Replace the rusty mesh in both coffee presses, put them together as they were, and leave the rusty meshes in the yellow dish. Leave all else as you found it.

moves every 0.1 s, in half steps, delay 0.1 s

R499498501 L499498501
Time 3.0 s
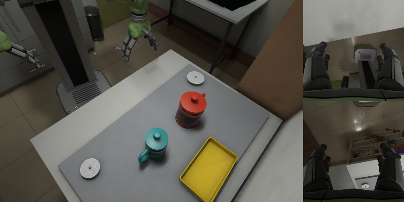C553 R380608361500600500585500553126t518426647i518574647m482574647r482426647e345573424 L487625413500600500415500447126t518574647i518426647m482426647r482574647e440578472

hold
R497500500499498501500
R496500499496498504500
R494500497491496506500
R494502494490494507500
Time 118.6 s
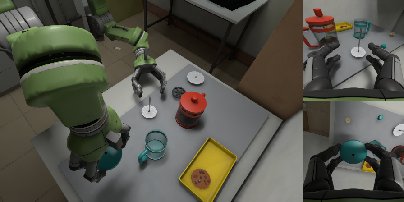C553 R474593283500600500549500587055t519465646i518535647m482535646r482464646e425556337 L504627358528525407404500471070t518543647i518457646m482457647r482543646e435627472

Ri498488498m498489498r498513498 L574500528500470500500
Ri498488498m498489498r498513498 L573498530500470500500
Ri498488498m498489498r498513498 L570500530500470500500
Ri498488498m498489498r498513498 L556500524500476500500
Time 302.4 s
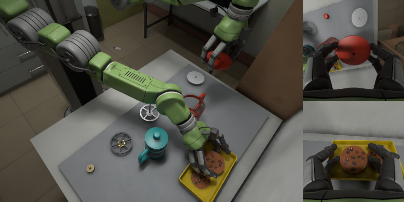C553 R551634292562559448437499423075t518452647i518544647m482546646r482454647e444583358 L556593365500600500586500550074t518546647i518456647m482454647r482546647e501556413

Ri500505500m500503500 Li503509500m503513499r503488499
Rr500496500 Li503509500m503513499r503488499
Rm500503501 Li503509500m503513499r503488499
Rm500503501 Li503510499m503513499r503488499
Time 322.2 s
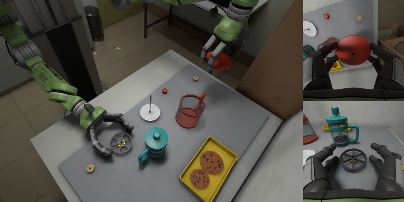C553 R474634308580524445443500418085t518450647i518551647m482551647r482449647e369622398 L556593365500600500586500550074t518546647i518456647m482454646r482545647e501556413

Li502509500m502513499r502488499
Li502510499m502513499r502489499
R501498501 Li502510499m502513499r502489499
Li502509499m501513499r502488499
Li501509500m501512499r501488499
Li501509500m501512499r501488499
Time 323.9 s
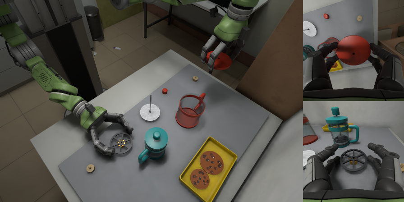C553 R474633308580525445443500418072t518455647i518543647m482545646r482455647e370622397 L556593365500600500586500550073t518546647i518456647m482454646r482545647e501556413

Rt500503500i500495500m500493500r500507500 Li502509500m502513499r502488499
Li502509500m502513499r502488500
Rt500501500i500504500m500499500r500502500 Li502510499m502513499r502488499
Li502510499m502513499r502488499
Rm500498500 Li502510499m502513499r502488499
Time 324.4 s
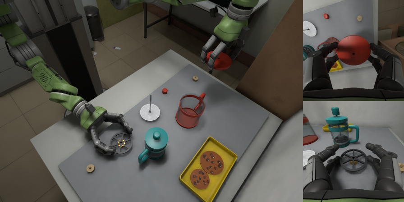C553 R474633308580525445443500418065t518457647i518538647m482544647r482455647e370622397 L556593365500600500586500550074t518546647i518456647m482454646r482545647e501556413

R499496501r500503500 Li502509499m502513499r502488499
R499488501499502499500m500497500 Li502509499m502513499r502488499
R499476501r500504500 Li502509500m502513499r502488500
R500468503500500500500m500496500 Li502509500m502513499r502488499
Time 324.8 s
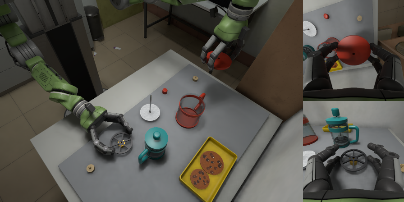C553 R474632308579524444442500418069t518457647i518543647m482545647r482455647e369621397 L556593365500600500586500550074t518546647i518456647m482454646r482545647e501556413

R501460504500498500500 Li502509500m502513499r502488499
R505452514500496500500r500505500 Li502509499m502513499r502488499
R511444523501492499500m500495500 Li502510499m502513499r502488499
R516434531500490500500 Li502510499m502513499r502488499
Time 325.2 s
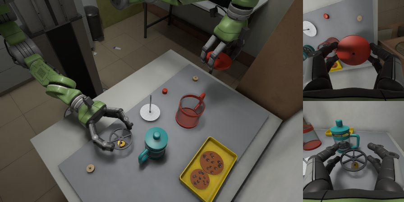C553 R475624310580524445444500417069t518457647i518543647m482545647r482455647e370619397 L556593365500600500586500550074t518546647i518456647m482454646r482545647e501556413

R521426536500488500500 Li502509500m502513499r502488500
R525428543500484500500m500494500r500505500 Li502509500m502512499r502488500
R530436549500480500500 Li502509500m502512499r502488500
R540454556500476500500r500506499 Li502509499m502513499r502488499
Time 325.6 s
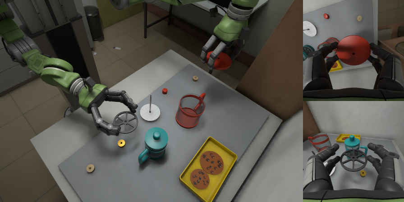C553 R480609317585524453452500413069t518457647i518543647m482545647r482455647e371616396 L556593365500600500586500550074t518546647i518456647m482454646r482546647e501556413

R547470560500472500500 Li502509499m502513499r502488499
R547486560500470500500m500494500 Li502509499m502513499r502488499
R546496556500472500500m500493500r500507500 Li502509500m502513499r502488499
R541500552501474499500 Li502509500m502513499r502488499
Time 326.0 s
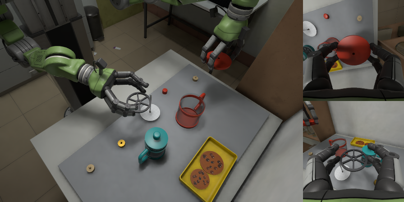C553 R492602332593524473472500404070t518457647i518543647m482545647r482456646e376615391 L556593365500600500586500550074t518546647i518456647m482454646r482545647e501556413

R535502544501478499500 Li502509500m502513499r502488499
R521510527500484500500 Li502510499m502513499r502489499
R510516513 Li502510499m502513499r502489499
Rm500492499r500508500 Li502510499m502513499r502488499
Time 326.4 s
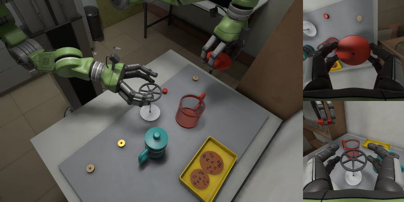C553 R498603340596524485485500401070t518457647i518543647m482544647r482456646e378615390 L556593365500600500586500550074t518546647i518456647m482454646r482545647e501556413

R497502503 Li502509500m502512500r502488500
Li502509500m502512500r502488500
Li502509500m502512500r502488500
Li502510499m502513499r502488499
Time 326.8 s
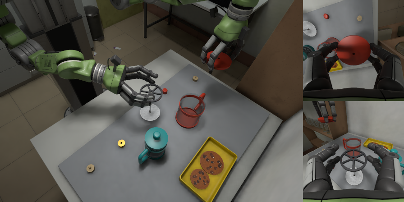C553 R499605340596524486486500401070t518457647i518543647m482544646r482455647e378615390 L556593365500600500586500550074t518546647i518456647m482454647r482545647e501556413

R497504500m500492500r500509500 Li502510499m502513499r502488499
R497508500 Li502510499m502513499r502488499
R499508501r500510499 Li502509500m502513499r502488499
R499508501 Li502509500m502513499r502488499
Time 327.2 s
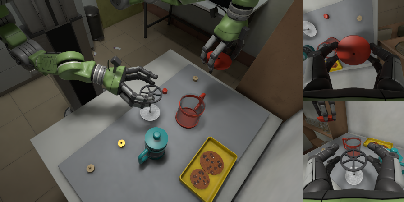C553 R499606340596524486486500401070t518457647i518543647m482544646r482456647e378616390 L556593365500600500586500550073t518546647i518456647m482454647r482545647e501556413

R499506501m500491500 Li502509500m502513499r502488499
R499504501 Li502510499m502513499r502488499
R499502501 Li502510499m502513499r502488499
Rm500490499 Li502510499m502513499r502488499
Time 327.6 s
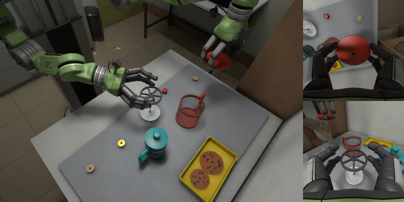C553 R499608340596524486486500401070t518457647i518543647m482545647r482457646e378616390 L556593365500600500586500550073t518546647i518456647m482454647r482545647e501556413

Rm500489499 Li502509499m502513499r502488499
Li502509499m502513499r502488499
R497500500 Li502509499m502513499r502488499
R496512501 Li502509500m502513499r502488499
R497526503r500510500 Li502509500m502513499r502488499
R499540501 Li502509500m502513499r502488499
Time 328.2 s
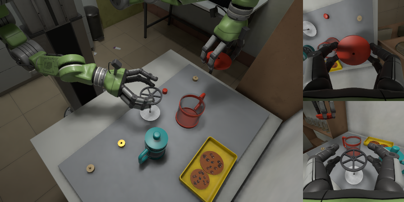C553 R499610340596524486486500401070t518457647i518543647m482544646r482456646e377617391 L556593365500600500586500550074t518546647i518456647m482454647r482545647e501556413

R499546501m500489500 Li502510499m502513499r502488499
R499552501 Li502510499m502513499r502488499
R497552503m500489499r500511499 Li502510499m502513499r502488499
R496550501m500489499 Li502509500m502513499r502488500
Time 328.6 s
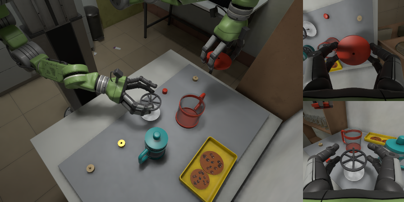C553 R499619340596524486486500401070t518457647i518543647m482544647r482456647e376619391 L556593365500600500586500550073t518546647i518456647m482454647r482545647e501556413

R497548500 Li502509500m502512499r502488500
R499542501r500512499 Li502509500m502512499r502488500
R499534501 Li502509499m502513499r502488499
R499524501 Li502510499m502513499r502488499
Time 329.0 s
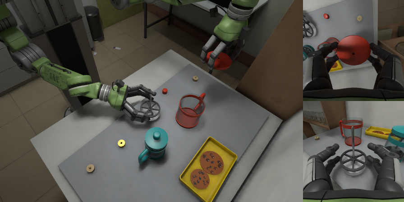C553 R499630340596524486486500401070t518457647i518543647m482544647r482456647e375622392 L556593365500600500586500550074t518546647i518456647m482454647r482545647e501556413

R499518501 Li502510499m502513499r502488499
Rm500488499 Li502509500m502513499r502488499
Rr500513499 Li502509500m502513499r502488499
Li502509500m502513499r502488499
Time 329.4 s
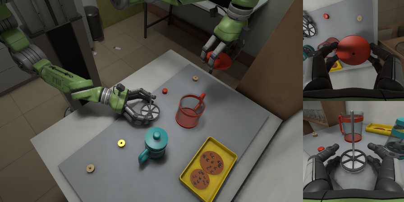C553 R499634340596524486486500401070t518457647i518543647m482544647r482456647e375623392 L556593365500600500586500550073t518546647i518456647m482454647r482545647e501556413

Li502510499m502513499r502488499
Rt500497500i500503500m500491499r500510499 Li502510499m502513499r502488499
Rt500491500i500509500m500498500r500504500 Li502510499m502513499r502488499
Rt500486500i500514500m500505501r500496501 Li502509499m502513499r502488499
Rm500507501r500494501 Li502509499m502513499r502488499
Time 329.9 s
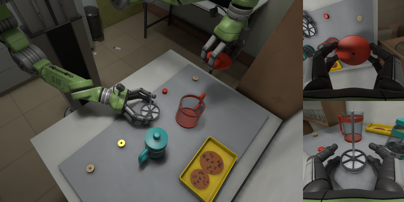C553 R499634340596524486486500401080t518451647i518548647m482545647r482456647e375623392 L556593365500600500586500550073t518546647i518456647m482454647r482545647e501556413

Rm500508501r500492501 Li502509500m502513499r502488499
Rm500508499r500491499 Li502509500m502513499r502488499
Rm500506499r500493499 Li502509500m502513499r502488499
Rm500504499r500495499 Li502510499m502513499r502488499
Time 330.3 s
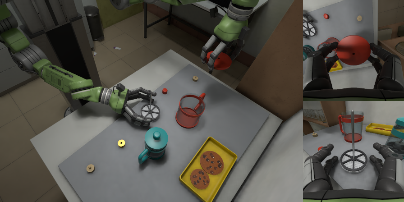C553 R499634340596524486486500401098t518443647i518557647m482554647r482447647e375623392 L556593365500600500586500550074t518546647i518456647m482454647r482545647e501556413

Li502510499m502513499r502488499
Li502510499m502513499r502488499
Rm500501500 Li502509500m502513499r502488500
Li502509500m502512499r502488500
Li502509499m502512499r502488499
Li502509499m502513499r502488499
Li502509499m502513499r502488499
Rt500503500i500498500m500497500r500502500 Li502509500m502513499r502488499
R496488501t500509500i500492500m500492500r500508500 Li502509500m502513499r502488499
R493476501t500512500i500489500m500488500r500512500 Li502509500m502513499r502488499
